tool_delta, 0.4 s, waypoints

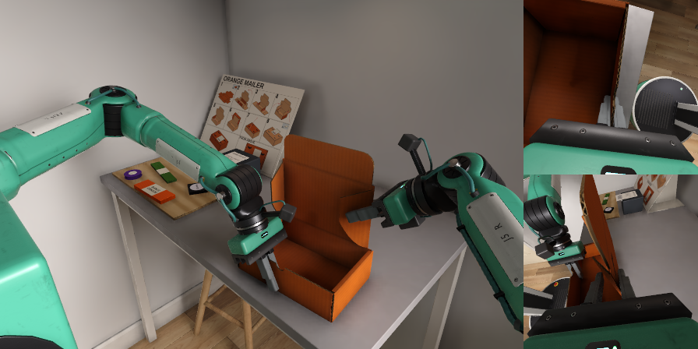R 176 371 583, -62 57 54, 68 4 73, 27. L 14 507 545, 32 91 -26, -67 2 -74, 3. Base. Camera 525, -1 44 90, 100 2 0

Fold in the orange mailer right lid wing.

R498509501500501502483 L496500511499500501497 B500500500
